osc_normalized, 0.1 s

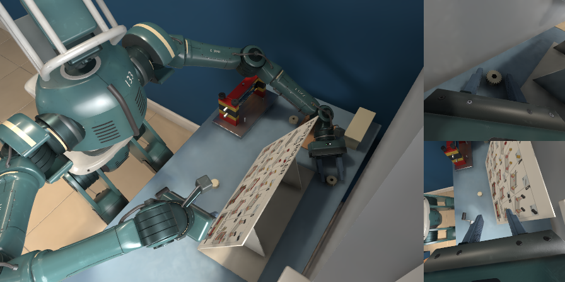R 458 -90 278, -7 57 -82, 100 5 -5, 50. L 648 317 18, 57 -69 -44, -77 -64 0, 50. Base. Camera 695 -306 950, -39 46 -80, 81 58 -7

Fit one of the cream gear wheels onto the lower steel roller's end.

[0.000, 0.000, 0.000, 0.000, 0.000, 0.000, 0.08, 0.000, 0.000, 0.000, 0.000, 0.000, 0.000, 0.09, 0.000, 0.000, 0.000]
